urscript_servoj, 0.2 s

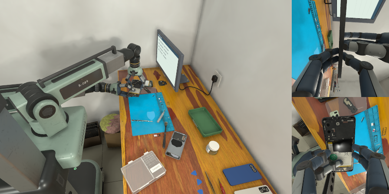R joints 51 92 95 0 -92 59, 372 -571 144, 0 0 -100, -35 -94 0, 53, tips 0 -33 146, 12 37 148, -12 37 147. L joints -52 69 243 103 -60 65, 343 -550 126, -34 -94 -1, 0 -1 100, 1, tips 0 9 144, 12 -9 146, -12 -9 146. Torso joints 610. Camera -467 -507 796, 74 -11 -67, -15 -99 0
servoj([0.8907, 1.6096, 0.095, -0.0039, -1.6104, 1.0347]) # right
rq_move(147) # right
set_thumb([0.000, -0.033, 0.146]) # right
set_index([0.012, 0.037, 0.148]) # right
set_middle([-0.012, 0.037, 0.147]) # right
servoj([-0.9158, 1.1971, 0.243, 1.7954, -1.0449, 1.1381]) # left
rq_move(253) # left
set_thumb([0.000, 0.009, 0.144]) # left
set_index([0.012, -0.009, 0.146]) # left
set_middle([-0.012, -0.009, 0.146]) # left
set_torso([0.610])

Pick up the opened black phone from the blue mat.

servoj([0.8919, 1.6098, 0.095, -0.0027, -1.6102, 1.0315]) # right
rq_move(103) # right
set_thumb([0.000, -0.054, 0.149]) # right
set_index([0.012, 0.055, 0.149]) # right
set_middle([-0.012, 0.053, 0.149]) # right
servoj([-0.9147, 1.1964, 0.243, 1.7982, -1.0470, 1.1375]) # left
rq_move(255) # left
set_thumb([0.000, -0.025, 0.120]) # left
set_index([0.012, 0.019, 0.130]) # left
set_middle([-0.012, 0.019, 0.130]) # left
